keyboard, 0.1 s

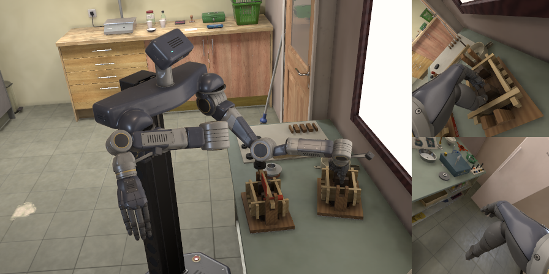R -235 757 911, 0 100 0, 34 0 -94, 96, tips 15 -12 123, 21 106 124, 4 106 125, -13 107 122, -28 104 102. L 501 991 1397, 4 100 0, -23 1 -97, 14, tips 15 -31 124, 23 -60 126, 6 -60 125, -10 -38 58, -22 -41 51. Base. Camera 1908, -3 48 88, 100 7 0

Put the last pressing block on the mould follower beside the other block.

L> f1 x13
